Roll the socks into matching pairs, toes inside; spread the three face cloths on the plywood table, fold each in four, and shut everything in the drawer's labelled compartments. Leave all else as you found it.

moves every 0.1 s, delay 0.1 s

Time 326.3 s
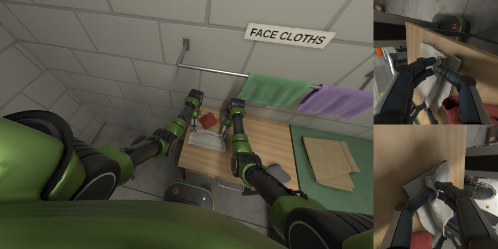C560 R561698344472567432474426438000t500491644i512505647m488506647e564639286 L514697357495567426505574567000t500505642i512493645m488494644e477635310 E514560

R502506504495501503500 L501506505494499500500
R501503502497501502500 L500503502496499500500
R500501500
L500499499500500500500
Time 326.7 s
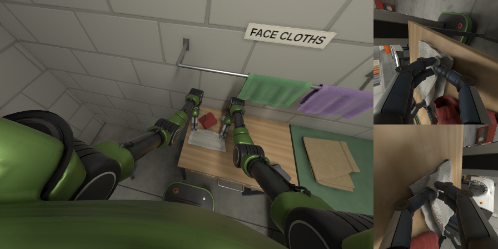C560 R561700346468561427476420444000t500491644i512505647m488506647e566633292 L514700359496561421504580560000t500505642i512493645m488494644e480628317 E514560

Rt500525486
hold
L499499499
R499499499t500522488i500481490m500481490 L499499498t500484491i500514493m500512494
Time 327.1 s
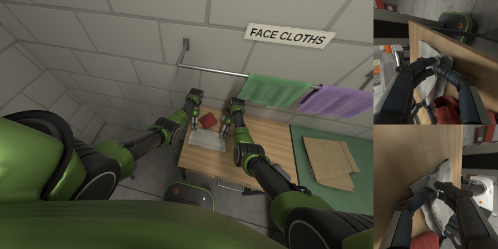C560 R561700346468560427476420445000t500491644i512505647m488506647e566633293 L515700360496560420504580560000t500505642i512493645m488494644e480628318 E514560

R499498497t500509495i500495496m500494495 L499497497t500497497i500503497m500502498
R498497496t500493500i500510499m500509499 L499496495t500512503i500491501m500490502
R498497496t500487501i500515500m500514499 L499495495t500517504i500487502m500486503
R498497497t500485502i500515500m500515500 L499495496t500519504i500486502m500485503
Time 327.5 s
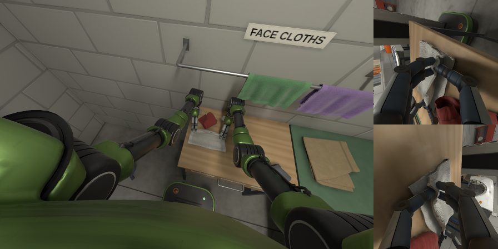C560 R561700346468560427476420445000t500491644i512508646m488508646e566633292 L514699359496561421504580560000t500507642i512491645m488492644e480629317 E514560

R498497497m500510501 L499495497t500510502i500491501m500491501
R499496498t500496500i500504500m500504500 L499495497i500496500
R499496498t500499500 L500495497m500499500
L500495498t500499500i500501500
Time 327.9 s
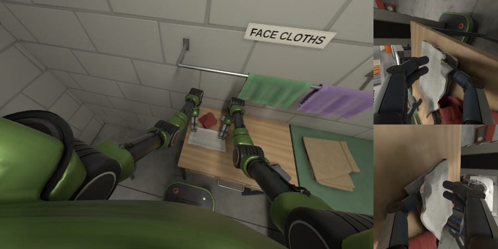C560 R560699345468560427476420445027t500477645i512522646m488521647e565634292 L514698358496561421504580560027t500523646i512478646m488478647e479630316 E514560

R499496498i500499500 L500495498m500501500
R500496499 L499495499m500501500
R500496499 L499495499
R501496502 L499495502
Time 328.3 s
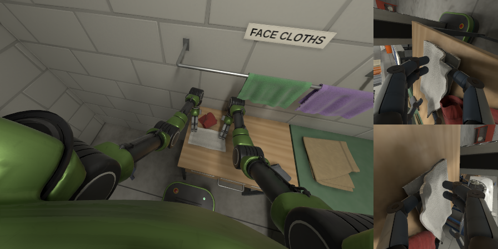C560 R560698345468560427476420445027t500477645i512521646m488521646e565635291 L514697358496561421504580560026t500522646i512479646m488479647e479631315 E514560

R503495506 L500495506
R506495510 L500495511
R508495513 L500495516
R507496512 L499496514
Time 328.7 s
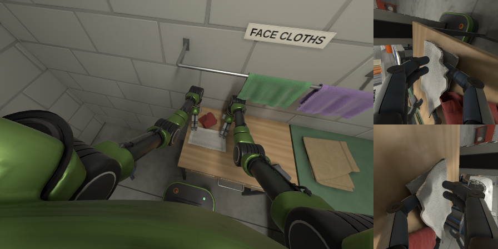C560 R562697348468560427476420445027t500477645i512521646m488521646e566633293 L514695361496560420504580560026t500522646i512479646m488479647e480629317 E514560

R504497508 L499497509
L499498503
hold
hold
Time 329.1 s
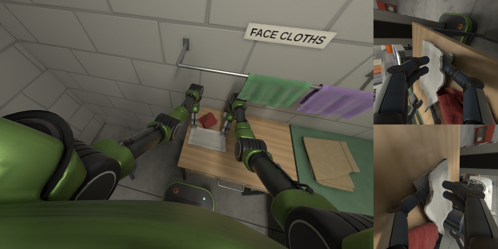C560 R563696350468560427476420445027t500477645i512521646m488521646e567629297 L514695364495560420504580560026t500522646i512479646m488479647e481625321 E514560

hold
R504499500t500496500i500505500m500505500 L497499502t500502500i500498500m500498500
R508499501499501500500 L494499506
R513499501499502500500 L491499510
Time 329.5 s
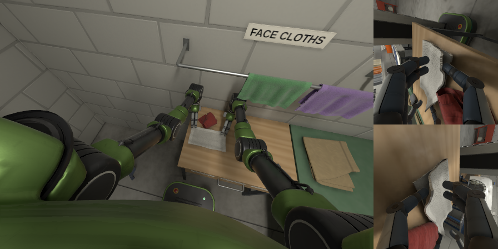C560 R564696351468560427476420445030t500476645i512523646m488523646e567629297 L514695365496561421504580560027t500523646i512479646m488478647e481625322 E514560

R517499500498503501500t500498500 L489498512
R519499497498504501500 L490497510500499500500
R520498494498506501500 L491496507502498500500
R520497486498509501500 L492491502504494500500
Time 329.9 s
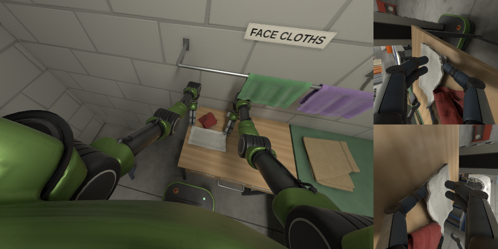C560 R568696351465558427475419447036t500473645i512526646m488526646e570627299 L511694368496560420504580560030t500524646i512477647m488477647e480621325 E514560

R519496477498512501500 L493486497507490500500
R517495467498513501500 L494480494508487500500
R515494460499514501500 L494478491509486500500
R514493459499514501500 L495481489509485500500
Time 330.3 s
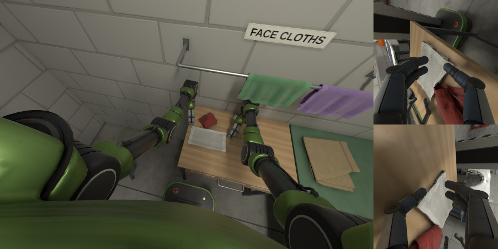C560 R575695343455556431469417453036t500473645i512526646m488526646e574632292 L509690368505566425496575566030t500524646i512477647m488477647e476628319 E514560

R515493462499514500500 L496486488510484500500
R515493467500514499500 L501492485511483500500
R515494470501513498500 L507496483513482500500
R515494472501512498500 L515498478513482500500
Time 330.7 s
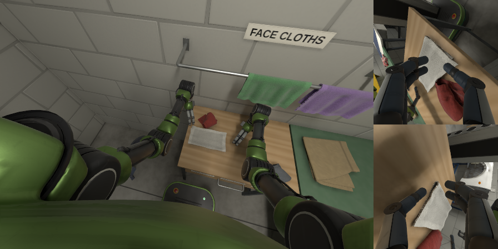C560 R580693332444557440461418459036t500473645i512526646m488526646e575641279 L509686365518575437483566573030t500524646i512477647m488477647e471638309 E514560

R516494473502512498500 L521498475514481501500
R516493475502512498500 L526498472514481500500
R516493477502511498500 L529498472514481500500
R515493479502511497500 L530499474513481501500
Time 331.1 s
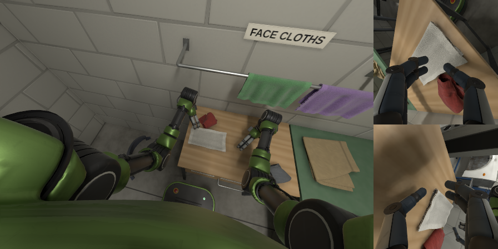C560 R586691324437559450454420463036t500473645i512526646m488526646e575646268 L516686358529585455466553578030t500524646i512477647m488477647e469646295 E514560

R514492481502511496500 L532499476513481501500
R514491482503512495500 L533501478511481503500
R513490483503512493500 L536504479509480505500
R513489484504512491500 L538507480508480507500
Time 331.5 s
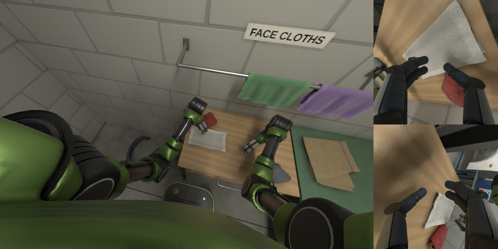C560 R590689319434563459447422466036t500473645i512526646m488526646e575649261 L526686352534590473450542576030t500524646i512477647m488477647e468649284 E514560

R512489485504512491500 L541510480507479508500
R512488486504511490500 L541512481507479508500
R511488487504511491500 L541514482507479508500
R510488489504512491500 L539514484507480508500
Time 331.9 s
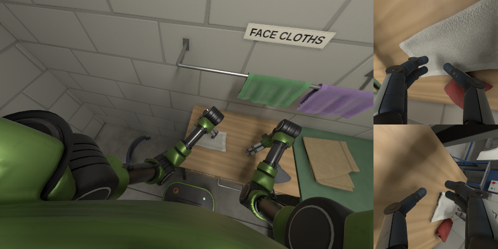C560 R595685314436571471435430471036t500473645i512526646m488526646e572651255 L539689346531594489430531564030t500524646i512477647m488477647e474649282 E514560

R510488492505512492500 L536513486507481509500
R510488493506514495500 L533512489506483512500
R509488495508515498500 L531512491505486514500
R509488495509516500500 L528511492503489516500
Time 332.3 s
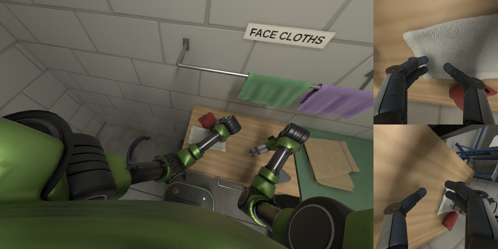C560 R599681312440579487424438478036t500473645i512526646m488526646e570652250 L553695341519598503413515547030t500524646i512477647m488477647e485645283 E514560

R508488496509515501500 L526510492502490517500
R508488497509515501500 L522509493502491517500
R506490499508513501500 L519508494502492515500
R505491500507511501500 L513506496502494512500
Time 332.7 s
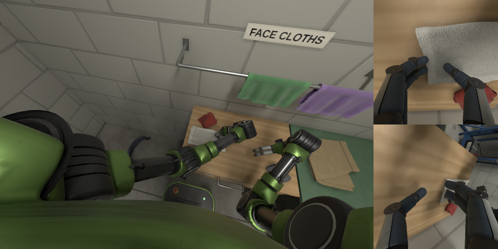C560 R602678311438579506422440486036t500473645i512526646m488526646e569653245 L562698339499600507407496536030t500524646i512477647m488477647e501635287 E514560

R503493500505508501500 L509504496501495509500
R501495500504505501500 L504502498501497506500
hold
R499499499501501500500
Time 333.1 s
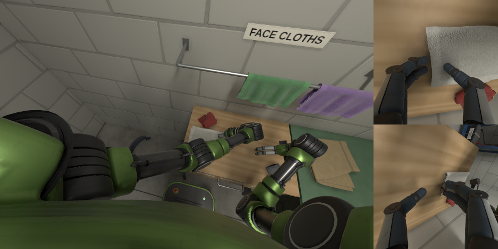C560 R603676312438577516421439489036t500473645i512526646m488526646e567653243 L564700339488599508406486531030t500524646i512477647m488477647e513624291 E514560

hold
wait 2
L498500499
L498501499
L498502499
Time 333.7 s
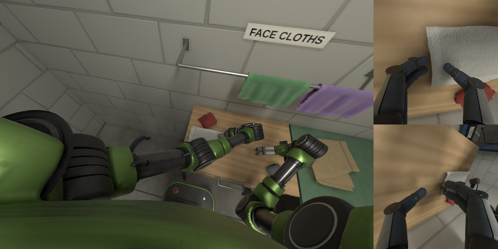C560 R603676312438577517421439490036t500473645i512526646m488526646e567653243 L565700339487599508406485531030t500524646i512477647m488477647e514623291 E514560

L498502499
L498502499
L498502500
L498502500
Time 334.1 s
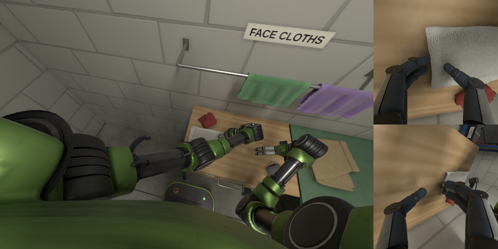C560 R603676312438577517421439490036t500473645i512526646m488526646e567653243 L564701338487599508406485531030t500524646i512477647m488477647e514623291 E514560

L499502500
L499503499
L499503499
hold
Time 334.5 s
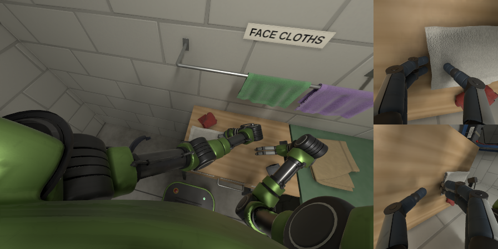C560 R603676312438577517421439490036t500473645i512526646m488526646e567653243 L564702339487599508406485531030t500524646i512477647m488477647e514623292 E514560

hold
Li500499501
hold
Li500498501
hold
Lt500495500i500503501m500504500
L496501500500500501500t500494500i500504501m500505500
L495501500500500502500m500505500
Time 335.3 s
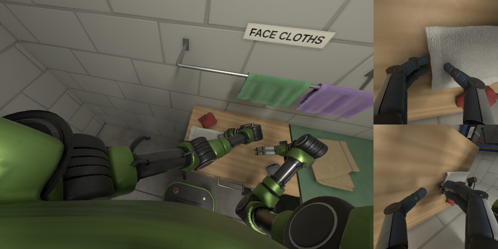C560 R603676312438577517421439490036t500473645i512526646m488526646e567653243 L565703339488599508406486531029t500524646i512478646m488477647e515622292 E514560

L494502501501500503500t500494500i500505500m500505500
L494502500501500504500t500494500i500505500m500505500
L494501500502500504500t500494500i500505500m500505500
L494501500502500504500t500493499i500505500m500505500
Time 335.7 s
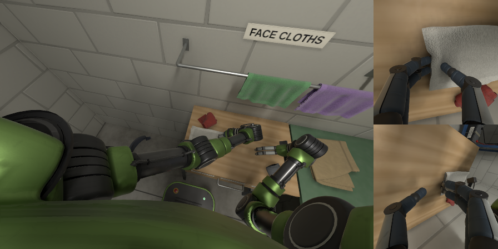C560 R603676312438577517421439490036t500473645i512526646m488526646e567653243 L564703339485599508406483531017t500518646i512483646m488484647e516621293 E514560

L494501500t500498499i500505500m500506500
L494502500501500503500i500506500m500507499
L494502500501500504500i500506500m500507499
L493502500501500504500i500506500m500508499
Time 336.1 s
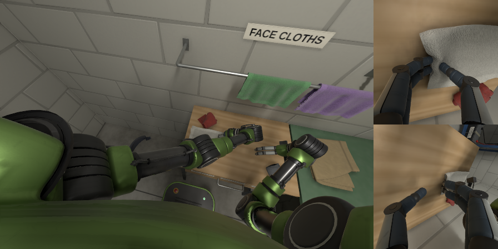C560 R603676312438577517421439490036t500473645i512526646m488526646e567653243 L563703340481598510407479530012t500516646i512487647m488487648e518619293 E514560

Lt500499500i500506500
Li500507500m500508499
Li500507499m500508499
Li500508499m500509499
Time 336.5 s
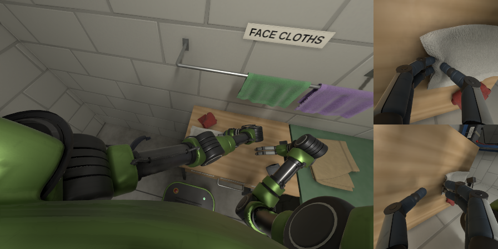C560 R603676312438577517421439490036t500473645i512526646m488526646e567653243 L562703340478597510408476530010t500517646i512490648m488490648e520615294 E514560

Li500504498m500505498
Lt500487495i500511495m500512494
Lt500476489i500519490m500520489
Lt500470484i500523487m500525486
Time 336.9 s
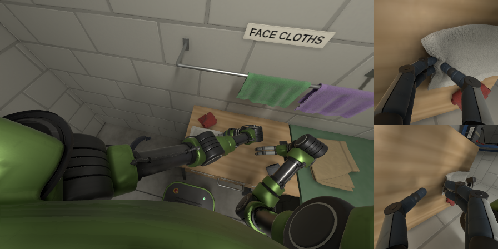C560 R603676312438577517421439490036t500473645i512526646m488526646e567653243 L562703340478597511408476530007t500517646i512494648m488492648e520615294 E514560

Lt500474486m500522488
Lt500476487
L497501499
hold
hold
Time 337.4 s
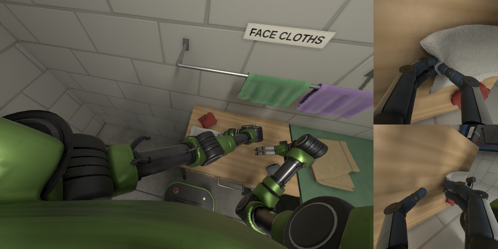C560 R603676312438577517421439490036t500473645i512526646m488526646e567653243 L562703340478597511408476530000t500512644i512496646m488496646e520615294 E514560

hold
L498501500500500497500
L496498499500499492500
L493495499499499487500
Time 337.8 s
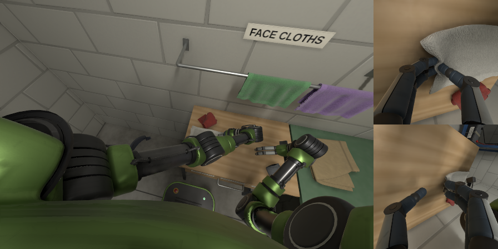C560 R603676312438577517421439490036t500473645i512526646m488526646e567653243 L562703340478597511408476530000t500512644i512496646m488497646e520615294 E514560

L491492498499499483500
L489489499499500480500
L489488499499500479500
L488486500499500479500
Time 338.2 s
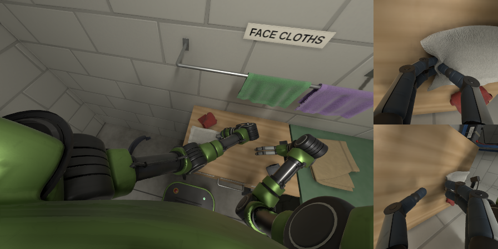C560 R603676312438577517421439490036t500473645i512526646m488526646e567653243 L561701340496599510405493530000t500512643i512496646m488497646e505632288 E514560

L487486500500500480500
L484484502500499480500t500477488
L481484503500500481500
L477484504500500481500
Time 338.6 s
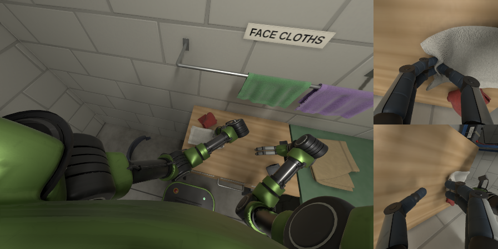C560 R604676312438577517421439490036t500473645i512526646m488526646e567653243 L557696340519598509406516529000t500512643i512496646m488496646e490643284 E514560

L476485504501500481500
L474486504499500484500
L473487504498501487500
L471489506496501489500
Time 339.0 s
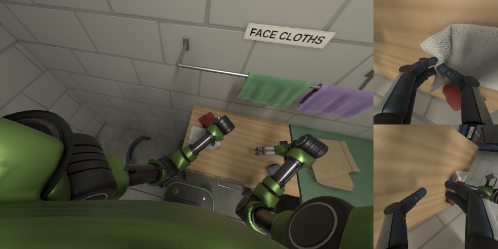C560 R604676312438577517421439490036t500473645i512526646m488526646e568653243 L550691341539591509411535529000t500511643i512496647m488496647e477649279 E514560

L469491506496502490500
L469493507495502490500
L469495507495502490500
L470498506495501490500
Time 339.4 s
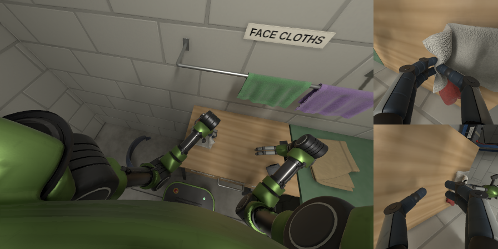C560 R604676312438577517421439490036t500473645i512526646m488526646e568653243 L541688343550586505417547529000t500511643i512496647m488496647e468651276 E514560

L470501506495500490500
L471502506495499489500
L472504506494499489500
L474505505494499490500
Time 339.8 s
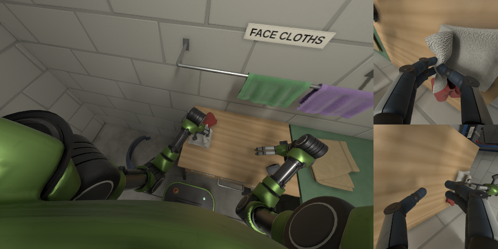C560 R604676312438577517421439490036t500473645i512526646m488526646e568653243 L532688346560580499423558526000t500511643i512496647m488496647e462653273 E514560

L477506504495499491500
L481506504496499493500
L485505503497499494500
hold
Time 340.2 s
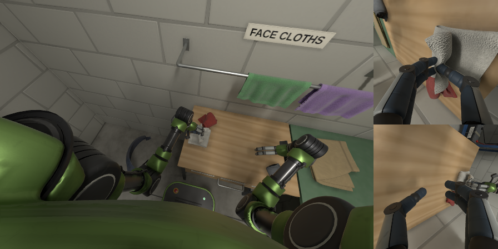C560 R604676312439577517421439490036t500473645i512526646m488526646e568653243 L524689347569572495430568522000t500511643i512495647m488496647e458653271 E514560

L495501500
L498500500
hold
hold
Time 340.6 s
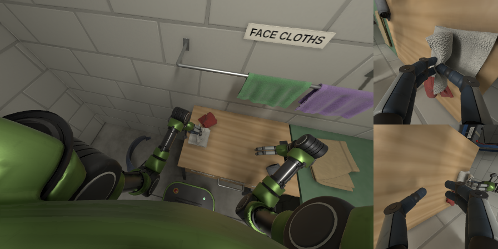C560 R604676312439577517421439490036t500473645i512526646m488526646e568653243 L522690348571570494432571520000t500511643i512495647m488496647e457653271 E514560

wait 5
L496502500499500498500
L492505501498500496500
L488510502496500493500
L486513503496499492500
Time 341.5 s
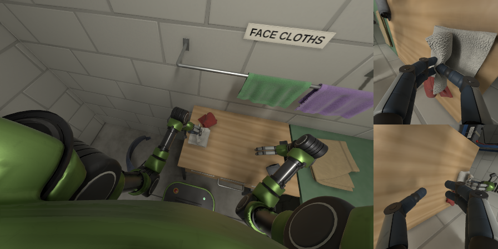C560 R604676312439577517421439490036t500473645i512526646m488526646e568653243 L521691348572569494433572519000t500511643i512495647m488496647e457653271 E514560

L487515502496499492500
L489514502496499493500
L491514501496499494500
L493513500496499495500
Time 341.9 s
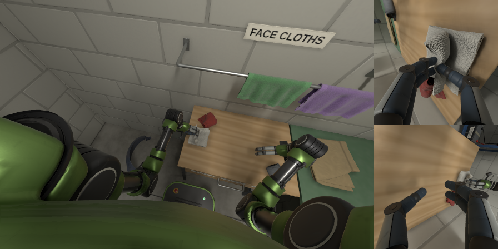C560 R604676312439577517421439490036t500473645i512526646m488526646e568653243 L518695349578563492439578516000t500510643i512495647m488496647e456653270 E514560

L495510500
L497508500498499498500
hold
hold
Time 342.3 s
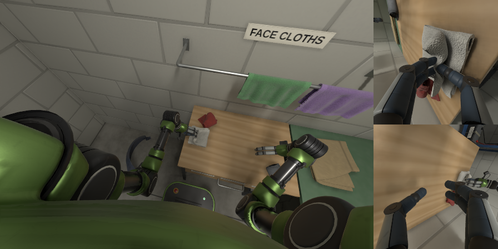C560 R604676312439577517421439490036t500473645i512526646m488526646e568653243 L516699349581558490443582512000t500510643i512495647m488496647e455653270 E514560

L500501499
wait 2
L499501499
L498501500
L496501500
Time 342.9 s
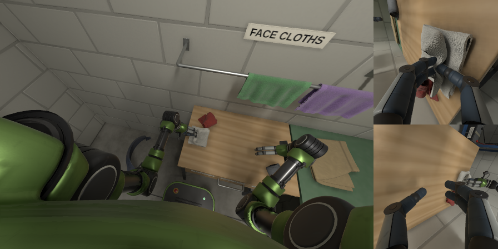C560 R598679306439577517421439490036t500473645i512526646m488526646e562656237 L511703344581557489444582512000t500510643i512495647m488496647e450656266 E514560

L495501500
L494501500
L494501500
L494500500
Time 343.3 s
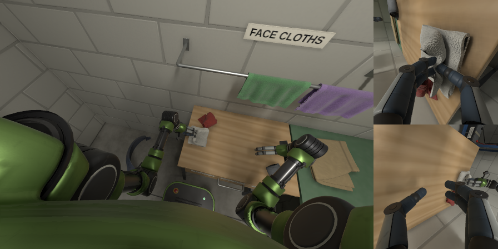C560 R598679306439577517421439490036t500473645i512526646m488526646e562656237 L509703345581557489444582512000t500510643i512495647m488496647e449656266 E514560

L494500501
hold
L496501500
hold
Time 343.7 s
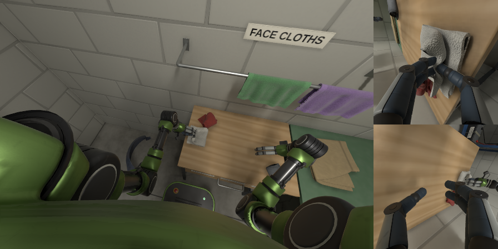C560 R598679306439577517421439490036t500473645i512526646m488526646e562656237 L508703345581557489444582512000t500510643i512495647m488496647e449656266 E514560

hold
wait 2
L499498499t500481490i500519489m500519489
L499496500t500492496i500506495m500505495
L499495499t500507502i500489499m500489499
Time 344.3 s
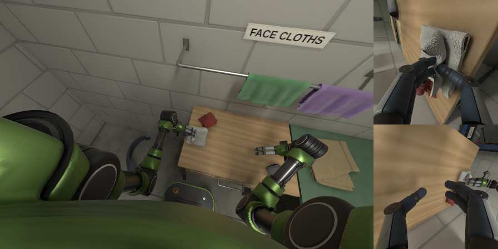C560 R598679306439577517421439490036t500473645i512526646m488526646e562656237 L507703345581557489444582512000t500510643i512495647m488496647e449656266 E514560

L500494499t500514503i500483500m500482500
L501494499t500516503i500483500m500481500
L502495499m500487501
L502496499t500507501i500495500m500495500
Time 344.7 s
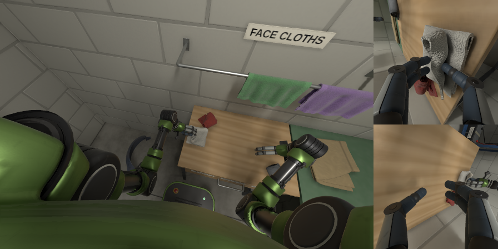C560 R604676312439577517421439490036t500473645i512526646m488526646e568653243 L512698350581557490443582511022t500520645i512481646m488481646e455653270 E514560

L502496499i500499500
L502496499i500501500m500501500
hold
L501498499
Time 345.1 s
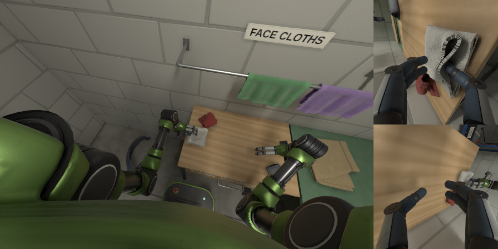C560 R604676312439577517421439490036t500473645i512526646m488526646e568653243 L513697350581558490443582511033t500526646i512476646m488476646e455653271 E514560

hold
Lt500500501
Lt500499500
hold
Lt500498500
L496499500t500502500i500497500m500497500
L491499500t500503500
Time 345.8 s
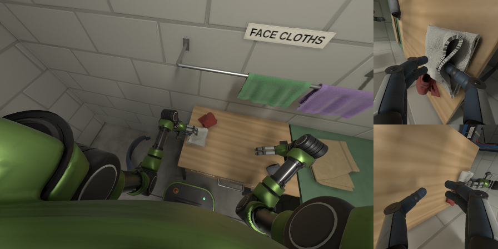C560 R604676312439577517421439490036t500473645i512526646m488526646e568653243 L514697350581558490443582511031t500525646i512477646m488477646e455653270 E514560

R499498500 L485499502t500502499
R498497500 L479499503i500499500
R497495500 L477499504
R496494500 L479498503
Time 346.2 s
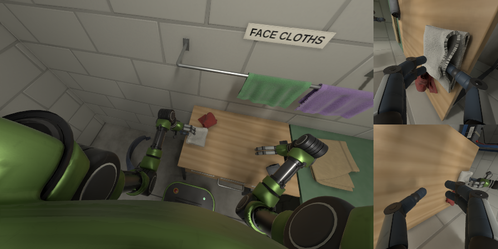C560 R604675312439577517421439490036t500473645i512526646m488526646e568653243 L509696351581557490444582511036t500527645i512474646m488474646e454653270 E514560

R496493500501500501500 L484497502501500498500
R495493501504500502500 L490495501503500497500
R493492505509500504500 L494491501506499494500
R489491511514500506500 L498484500510499491500
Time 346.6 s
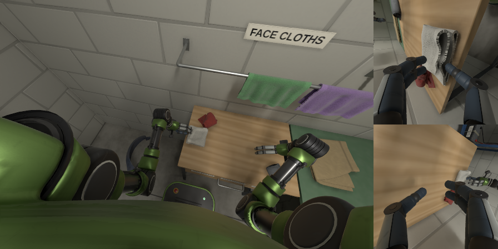C560 R602673312438576519422439488036t500473645i512526646m488526646e568653243 L504695352583556491445583512036t500527645i512474646m488474646e454653270 E514560

R487489516517499508500 L500478500512498488500
R485487519519499509500 L501474500513498487500
R484486520519500510500 L503472500513498486500
R484485519519502511500 L506471500513497486500
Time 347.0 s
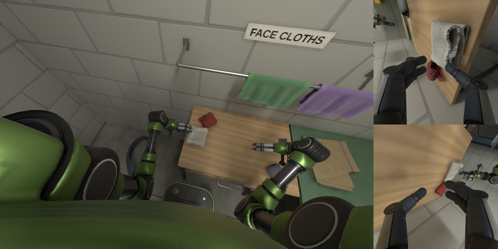C560 R593673311432567530427436478036t500473645i512526646m488526646e560656235 L499692347588547498455586522036t500527645i512474646m488474646e447657259 E514560

R485484517518503513500 L509471500512497486500
R485483516518504513500 L512471500511496486500
R485483515517504514500 L514471500511496486500
R485483515517505514500 L515471499510496486500
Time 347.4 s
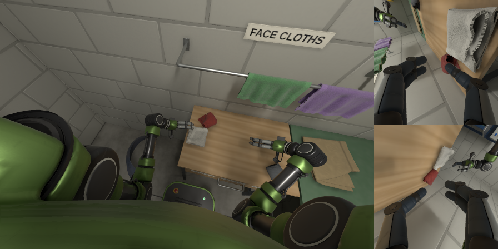C560 R593664325424547545436432464036t500473645i512526646m488526646e564654239 L507678353595530508469589534036t500527645i512474646m488474646e452654258 E514560

R486483514516506515500 L515471499510496486500
R486483513515506515500 L516471499509496486500
R486483513514507516500 L516470499508495486500
R486484513514506516500 L516471499508495486500
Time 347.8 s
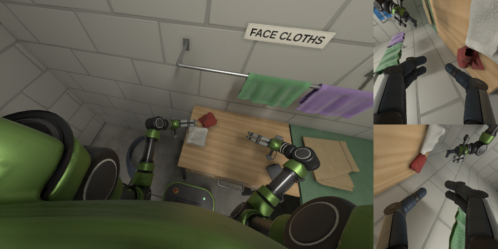C560 R583661324422524557446429455036t500473645i512526646m488526646e554657230 L508671348598514514481588543036t500527645i512474646m488474646e446657248 E514560

R487484512513507516500 L516472499507495486500
R488484512512507517500 L517473499507495486500
R488484511511508517500 L516474499506495486500
R488484511511508518500 L516475499506494486500
